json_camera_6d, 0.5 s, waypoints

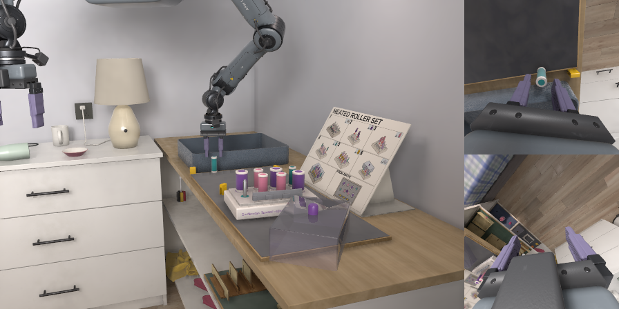R -473 -73 967, 1 97 24, -98 -4 21, 94. L -70 -4 1701, 1 97 23, -100 0 3, 43. Base. Camera 484, -1 -97 -24
{"right": {"position": [-0.473, -0.073, 0.967], "rotation": [-0.212, 0.233, -0.949, -0.977, -0.039, 0.209], "gripper": 0.094}, "left": {"position": [-0.070, -0.004, 1.701], "rotation": [-0.032, 0.233, -0.972, -0.999, 0.001, 0.034], "gripper": 0.043}, "base": [0.000, 0.000, 0.000]}

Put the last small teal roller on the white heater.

{"right": {"position": [-0.473, -0.073, 0.967], "rotation": [-0.212, 0.233, -0.949, -0.977, -0.039, 0.209], "gripper": 0.094}, "left": {"position": [-0.070, 0.017, 1.706], "rotation": [-0.032, 0.240, -0.970, -0.999, 0.002, 0.033], "gripper": 0.003}, "base": [0.000, 0.000, 0.000]}
